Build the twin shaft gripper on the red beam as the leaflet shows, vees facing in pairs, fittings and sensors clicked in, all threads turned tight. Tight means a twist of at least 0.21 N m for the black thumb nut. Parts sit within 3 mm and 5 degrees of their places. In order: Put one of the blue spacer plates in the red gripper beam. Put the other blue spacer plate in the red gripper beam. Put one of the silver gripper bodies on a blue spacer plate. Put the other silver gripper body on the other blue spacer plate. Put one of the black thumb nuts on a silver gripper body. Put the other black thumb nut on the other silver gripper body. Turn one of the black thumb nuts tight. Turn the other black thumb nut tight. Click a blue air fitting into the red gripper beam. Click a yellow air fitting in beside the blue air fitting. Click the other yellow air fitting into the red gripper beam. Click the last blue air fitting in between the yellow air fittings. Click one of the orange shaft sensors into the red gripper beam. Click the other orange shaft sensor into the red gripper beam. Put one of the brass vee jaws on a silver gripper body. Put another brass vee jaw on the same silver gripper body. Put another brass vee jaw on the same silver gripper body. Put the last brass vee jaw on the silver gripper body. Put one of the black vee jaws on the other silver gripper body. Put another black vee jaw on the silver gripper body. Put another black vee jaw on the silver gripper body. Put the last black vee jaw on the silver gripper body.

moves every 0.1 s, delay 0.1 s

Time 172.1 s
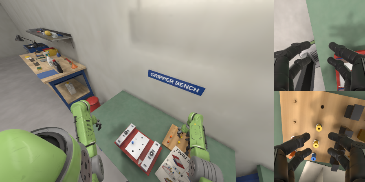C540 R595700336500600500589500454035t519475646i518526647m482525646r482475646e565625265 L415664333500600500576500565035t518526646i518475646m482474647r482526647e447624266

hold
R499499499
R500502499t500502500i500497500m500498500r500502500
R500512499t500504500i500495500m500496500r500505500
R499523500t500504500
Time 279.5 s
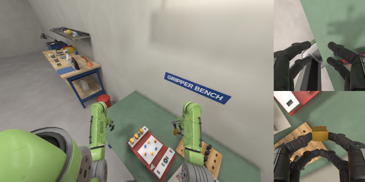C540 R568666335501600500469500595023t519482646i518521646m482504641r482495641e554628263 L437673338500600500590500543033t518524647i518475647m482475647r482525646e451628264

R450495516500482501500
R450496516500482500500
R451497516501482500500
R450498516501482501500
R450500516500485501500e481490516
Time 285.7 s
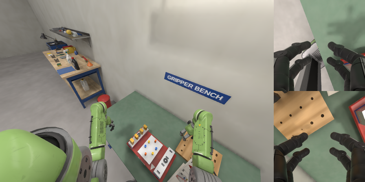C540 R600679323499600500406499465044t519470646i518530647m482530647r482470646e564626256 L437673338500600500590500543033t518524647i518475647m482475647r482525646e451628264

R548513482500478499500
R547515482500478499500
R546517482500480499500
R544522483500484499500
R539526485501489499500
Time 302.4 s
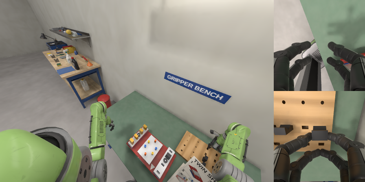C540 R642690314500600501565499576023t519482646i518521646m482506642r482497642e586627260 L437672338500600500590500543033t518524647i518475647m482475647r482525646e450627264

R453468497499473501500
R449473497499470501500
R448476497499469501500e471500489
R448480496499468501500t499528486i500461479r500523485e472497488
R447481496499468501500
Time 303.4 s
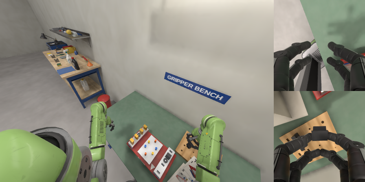C540 R585668311501600501452500588023t518482646i518521647m482506642r482497642e556629244 L437673338500600500590500543033t518524647i518475647m482475647r482525646e451627264

R446493496499471501500e483488485
R448503496499477501500e485494486
R453513496499485501500e488504488
R470521497500492501500e493511492 Le500500501
R488524498
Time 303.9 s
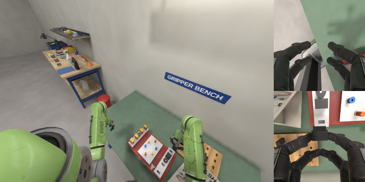C540 R563671310501600500428501570023t518482646i518521647m482506642r482497642e549628236 L438672339500600500590500543033t518524647i518475647m482475647r482525646e451626265

R497516499
hold
hold
hold
hold
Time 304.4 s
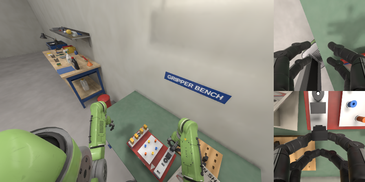C540 R562675309500600500428500569023t518482646i518521647m482506642r482497642e549630235 L437672338500600500590500543033t518524647i518475647m482475647r482525646e451626265

hold
R501499498
hold
hold
hold
R500500498499500501500
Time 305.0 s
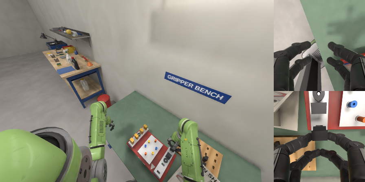C540 R562675309500600500428500569023t518482646i518521647m482506642r482497642e549630235 L437672338500600500590500543033t518524647i518475647m482475647r482525646e451626265

R500501498499501501500
R500503499
R500504499
R500504499
R500504499
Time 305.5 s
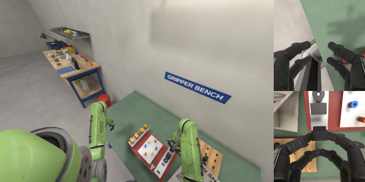C540 R562677309499600499429500570023t518482646i518521647m482506642r482497642e549631235 L437672338500600500590500543033t518524647i518475647m482475647r482525646e451626265

R500504499
R500504499
R500504499
R500504498
R500504498
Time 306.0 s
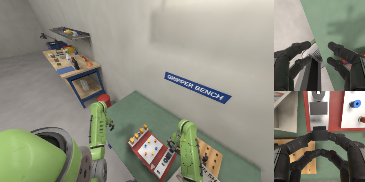C540 R562680309499600499429500570023t518482646i518521647m482506642r482497642e549632235 L437672338500600500590500543033t518524647i518475647m482475647r482525646e451626265

R500504499
R500503499
hold
hold
R500500499500501500500t500515494i500478492m500487494r500512493
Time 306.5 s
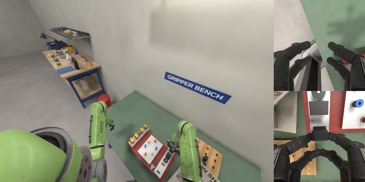C540 R563681309499600499429500570023t518482646i518521646m482506642r482497642e549633235 L437672338500600500590500543033t518524647i518475647m482475647r482525646e451626265

Rt500499500i500499500m500499500r500501500
Ri500501500m500501500r500499500
Rt500499500i500501500m500501500r500499500
R500499498t500499500i500502500m500502500r500499500
R500497499t500498500i500502500m500502500r500498500
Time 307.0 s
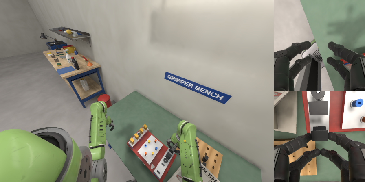C540 R563681309499600499429500571029t518479647i518523647m482509643r482494643e549633235 L437672339500600500590500543033t518524647i518475647m482475647r482525646e451626265

R500489499t500491500i500508500m500513502r500485502
R502480499t501490500i500509500m500517503r500480503
R509470501t501493500i500506500m500517503r500480503
R519465505i500501500m500511502r500487502
R532472508m500506501
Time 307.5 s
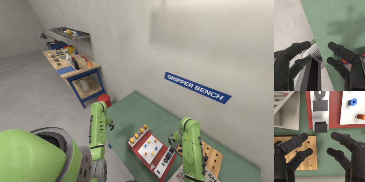C540 R568668311499600500429500571046t519469647i518531647m482527646r482473646e550627238 L438672339500600500590500543033t518524647i518475647m482475647r482525646e451626265

R542483511
R547493512m500502500r500498500
R549498512
R548502512
R547504512
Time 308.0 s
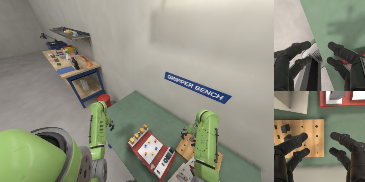C540 R594666318498600499429500571045t519469647i518530647m482530646r482470646e560622250 L437672338500600500590500543033t518524647i518475647m482475647r482525646e451626264

R547505511
R545506511501499498500e523492518
R539507510e520493515
R530507508
R517504504
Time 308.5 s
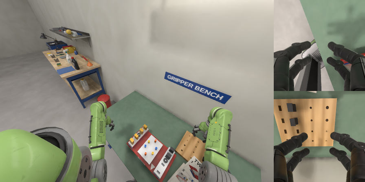C540 R613669323499600499429500570045t519469647i518530647m482530646r482470646e571618260 L437672338500600500590500543033t518524647i518475647m482475647r482525646e451626264

hold
hold
hold
R499500499501500500500
hold
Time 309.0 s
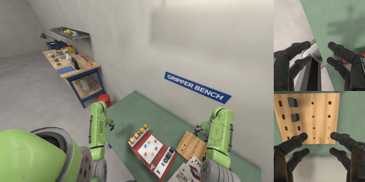C540 R615669323500600500429500570045t519469647i518530647m482530646r482470646e572618260 L437672338500600500590500543033t518524647i518475647m482475647r482525646e451626264

B496502500
B485507500
B471513500
B460518500
B455521500
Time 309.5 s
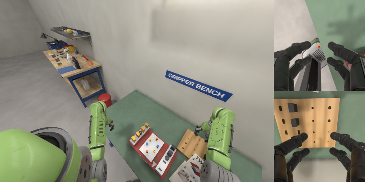C540 R613670321499600499429500570045t519469647i518530647m482530646r482470646e569618256 L436672336500600499590500543033t518524647i518475647m482475647r482525646e448626261

B457521500
B465517500
B478510500
hold
hold
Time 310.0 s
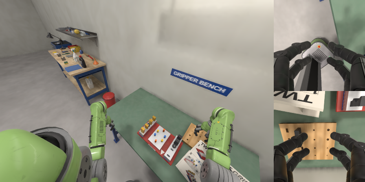C540 R617668325500600501429500570045t519469647i518530647m482530646r482470646e576619264 L439672340501600500590499543033t518524647i518475647m482475647r482525646e454626268

hold
hold
hold
hold
hold
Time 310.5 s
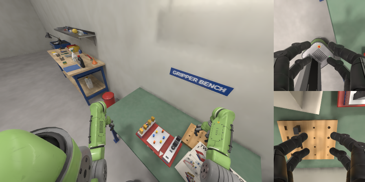C540 R615669323500600500429500570045t519469647i518530647m482530646r482470646e572619260 L437672338500600500590499543033t518524647i518475647m482475647r482525646e451626264

hold
hold
hold
R509506494500490500500
R515510487500480500500
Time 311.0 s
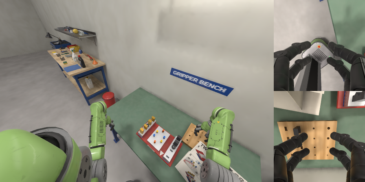C540 R616671322500600500425500566045t519469647i518530647m482530646r482470646e572619259 L437672338500600500590500543033t518524647i518475647m482475647r482525646e450626264

R517512485500472500500
R516511487501466500500
R516512489501464500500
R516513490500464499500
R515515491500464499500
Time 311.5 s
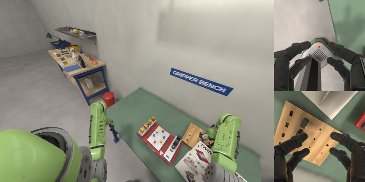C540 R626678316500600500400500503045t519469647i518530647m482530646r482470646e576619258 L437672338500600500590500543033t518524647i518475647m482475647r482525646e451626265

R514516491500464500500
R512517491500464499500
R510518491501464499500
R508522492501464500500
R507524495500467500500
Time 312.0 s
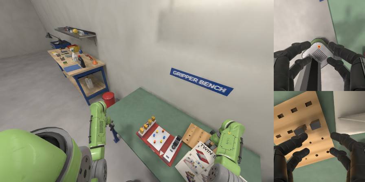C540 R632688312499600500417499445045t519469647i518530647m482530646r482470646e579620257 L437672338500600500590500543033t518524647i518475647m482475647r482525646e451626264

R505528497500479499500
R502529498501491499500
R500519498
hold
hold
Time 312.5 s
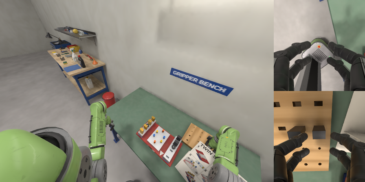C540 R633699311500600500429500429045t519469647i518530647m482530646r482470646e580622257 L437672338500600500590500543033t518524647i518475647m482475647r482525646e451626264

hold
hold
hold
hold
R499499500
hold
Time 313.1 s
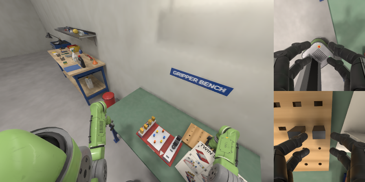C540 R633699312500600500429500429045t519469647i518530647m482530646r482470646e580623257 L437672338500600500590500543033t518524647i518475647m482475647r482525646e451626264

hold
hold
R499507498500499500500t500506499i500493499m500495500r500505500
R499515498t500512499i500488499m500489500r500511500
R499515499t500512500i500487500m500489500r500511500
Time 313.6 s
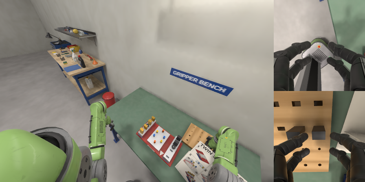C540 R633704311500600500430500429030t519477646i518523646m482524646r482476646e581623257 L437672338500600500590500543033t518524647i518475647m482475647r482525646e451626264

R499509500t500511500i500489500m500489500r500512500
R499505499t500503499i500493498m500494498r500506498
Rt500514493i500476488m500480490r500520490
Rt500525486i500461477m500468480r500532480
Rt500529485i500460476m500468480r500531480
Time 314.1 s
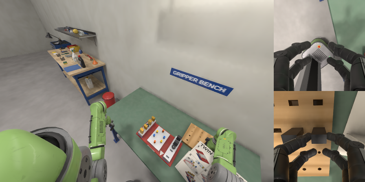C540 R633705312500600500430500429024t519480646i518519646m482505639r482495639e581624258 L437672338500600500590500543033t518524647i518475647m482475647r482525646e451626264

Rt500532485i500459476m500475486r500525486
Rt500531485
hold
Rm500476485r500524485
R499499499
R499497499
R499494499
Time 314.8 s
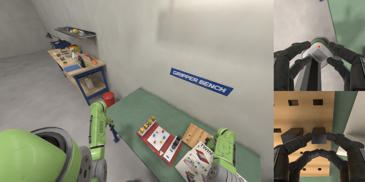C540 R633705311500600500430500429023t519480645i518519646m482505641r482495641e581624257 L437672338500600500590500543033t518524647i518475647m482475647r482525646e451626264

R499490499e500495500
R499480499
R498470500
R494459502500502500500
R490450506500505500500
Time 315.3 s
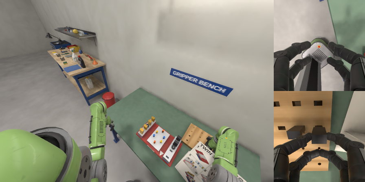C540 R632694312500600500429500430023t519481645i518520646m482505641r482495641e579622256 L437673338500600500590500543033t518524647i518475647m482475647r482525646e451626264

R482448510499512500500
R475451514499518500500
R468457518500522501500
R463462522500524501500i500458475
R459468523499525501500
